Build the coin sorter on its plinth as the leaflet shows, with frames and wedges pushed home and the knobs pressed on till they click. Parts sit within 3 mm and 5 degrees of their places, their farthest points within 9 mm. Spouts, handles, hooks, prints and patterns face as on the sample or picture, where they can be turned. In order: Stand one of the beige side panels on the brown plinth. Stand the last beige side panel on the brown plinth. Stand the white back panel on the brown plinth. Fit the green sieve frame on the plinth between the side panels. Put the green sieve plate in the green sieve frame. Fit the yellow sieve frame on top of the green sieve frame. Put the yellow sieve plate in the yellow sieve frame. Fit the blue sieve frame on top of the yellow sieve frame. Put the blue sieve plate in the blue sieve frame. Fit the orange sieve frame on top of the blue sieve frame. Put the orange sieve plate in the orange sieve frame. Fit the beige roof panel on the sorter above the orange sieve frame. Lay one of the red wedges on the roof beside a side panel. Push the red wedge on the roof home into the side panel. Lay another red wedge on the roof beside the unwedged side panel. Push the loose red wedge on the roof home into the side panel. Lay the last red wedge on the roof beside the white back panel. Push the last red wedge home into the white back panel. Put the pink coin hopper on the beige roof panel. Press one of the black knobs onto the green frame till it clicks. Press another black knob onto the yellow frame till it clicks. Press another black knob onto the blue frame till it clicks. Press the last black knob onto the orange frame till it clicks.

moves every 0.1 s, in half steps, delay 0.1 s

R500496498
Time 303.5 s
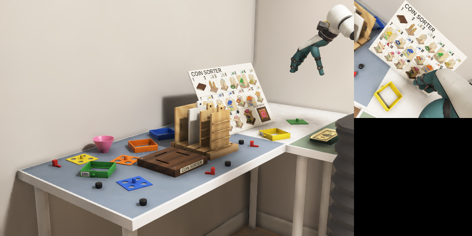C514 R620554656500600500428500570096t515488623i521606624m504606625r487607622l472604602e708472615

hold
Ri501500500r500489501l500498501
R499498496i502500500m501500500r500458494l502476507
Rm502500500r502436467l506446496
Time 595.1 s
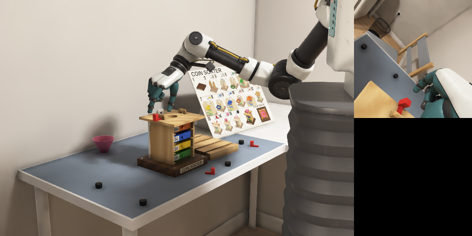C514 R485575589475597504435486425050t515502624i515591625m506544574r490540563l478540558e582549579

R507498504r500500502
Rl501499501
hold
R501496498
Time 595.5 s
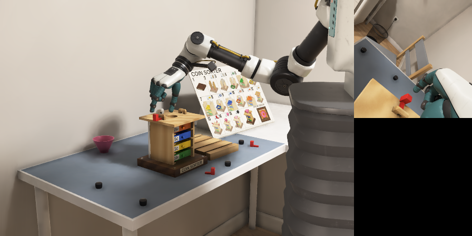C514 R486575591475597498435482426050t515502624i515591625m506544574r490540566l479539560e584548582

hold
R501498498
R501510498
R501524498
R501530498
R501528498
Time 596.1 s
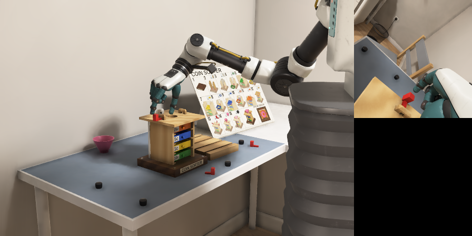C514 R486578591475597498435482426050t515502624i515591625m506544574r490540566l479539560e584548581

R499516496500500500500
hold
R501496498
Rt500506500i500493500
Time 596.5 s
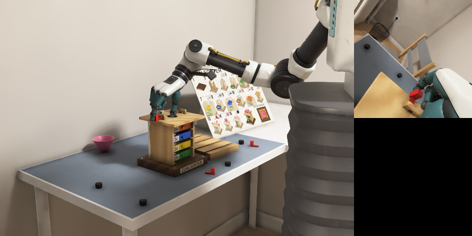C514 R486582591475597498435482426050t515502624i515591625m506544574r490540566l479539560e584549580

hold
Ri500493500
Rt500501500i500499500
Rt501511500i501487500m500500499r500501499l500500499
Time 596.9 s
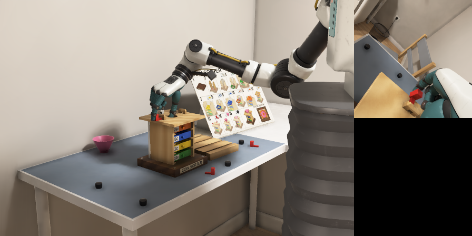C514 R486582591475597498435482426045t515506624i515588625m506544574r490540566l479539560e584549580

Rt501528497i502470497m500500497r500500498l500500497
Rt503545490i504455489r500500497
Rt504548486i505454486m500500497r500500497l501500497
Rt505551482i506458484m500500497r500500497l501501497
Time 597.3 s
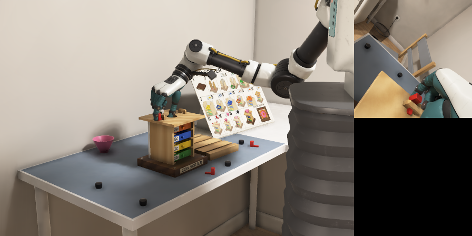C514 R487582591475597498435482426032t515512624i514575625m506544571r490540563l479539557e584549580

Rt505551481i507458483m500500497r500500497
Rm500500497r500500497l500500498
R501498496t504546482i506457482m500500497r500500497l500500498
Rm500500497l500500498
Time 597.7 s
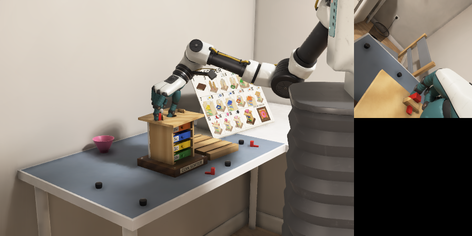C514 R487582591475597499435482426028t516517624i516576625m506544568r490540560l479539554e584549580

R501498498498498500500
R502498500m500500497r500501498l500501498
R502498501499500502500
hold
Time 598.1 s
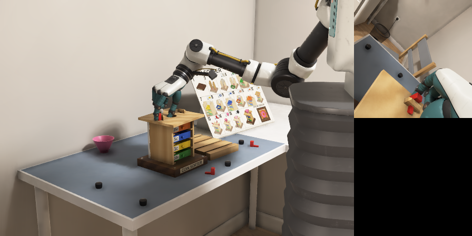C514 R487582591475597498436482426028t515518624i514577625m506544564r490540557l479540552e584549581

R502498501499502502500t505544483i508455482m500501499r499501499l500501499
R502498501
R504498501497500503500
R505498503r500502499
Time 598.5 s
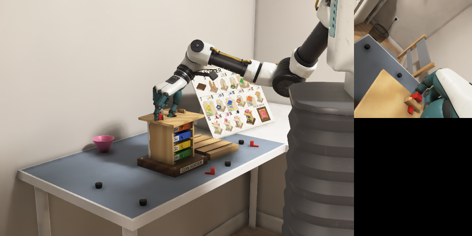C514 R487582592474597497436481426028t515518624i514578625m506545563r490541556l478541551e585549581

hold
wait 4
Rt502523495i504475495
Rt500499500i500499500
Rt500498500i500502500
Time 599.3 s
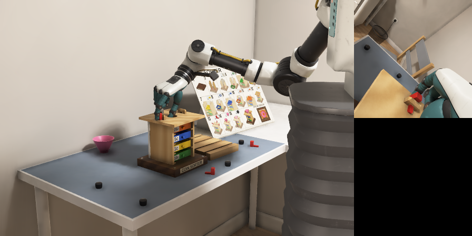C514 R488582592473596496436479426029t515518624i515578625m506545563r490543556l478541551e586548582

Rt500496500i499504500
Rt500492500i500505500m500499503r500499502l500499501
Rt500494500i500505500m500499507r500498506l501498505
Rt500497500i500503500m500498507r500499504l500499504
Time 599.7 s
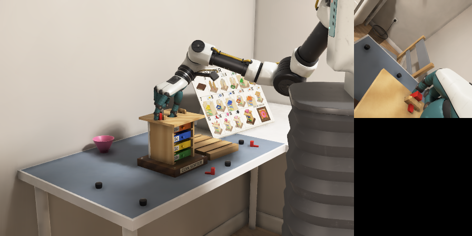C514 R488582593473596496436479426037t515512624i514584625m506544564r490542557l478541551e586548582

Rt500501500i500498500m500499507r500498504l500499503
R501488496i500496500m500500505r500499505l500499504
R501474496l501499504
R501462498r500500504l501500504
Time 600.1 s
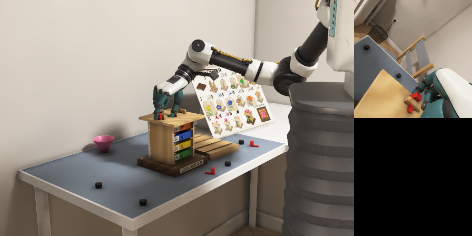C514 R488580592473596496436479426036t515512624i514582625m506543573r490540564l478539558e586548583

R501458498m500500501
R501468498
R500482498
hold
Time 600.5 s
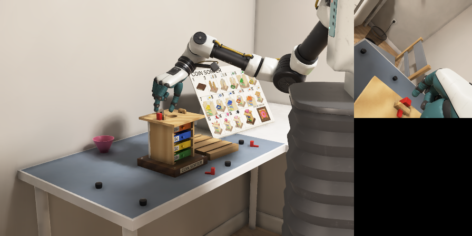C514 R488575592473596496436479426036t515512624i514582625m506543574r490540566l479539560e587546585

hold
hold
R516496490500506498500t500512500i500488500
R533494484500512498500
R556490474499520496500t500511500i500488500
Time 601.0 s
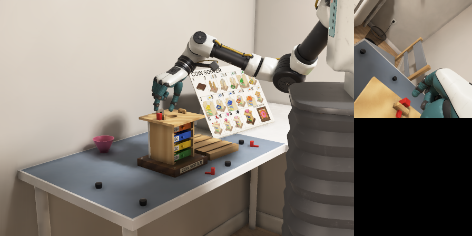C514 R489575592474597496434480428028t515517624i514576625m506543574r490540566l479539560e591546586

R572488466499526494500t500508500
R581494460496530493500t500502500i500495500
R580502458496534491500t500503500
R575512459496536491500t501503499i501495499
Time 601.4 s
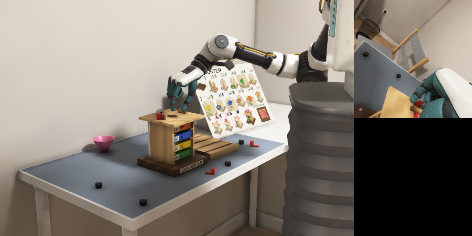C514 R502573586477597499423481439015t515526624i515568625m507543574r490540566l479539560e608543591

R567518463496536491500t502515496i503485495m500500498r500500498l500500498
R559526470494534491500t501504499i501494499m499500500r499500500l501500500
R551532473496536491500t501512497i502488497m500500498r500500498l500500498
R544540479496536491500t499493502i498509503m500500502r500500501l500500501
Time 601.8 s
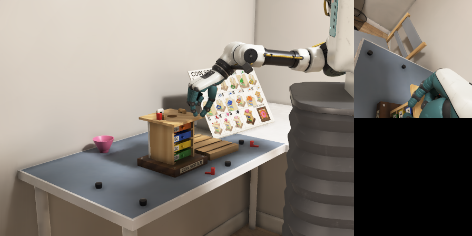C514 R517577579483599501409485461000t516535622i517557623m506543573r490540565l479539559e625535594

R537548483496536491500
R530556487496536491500
R524564490498536490500r500500501
R516572496498536490500
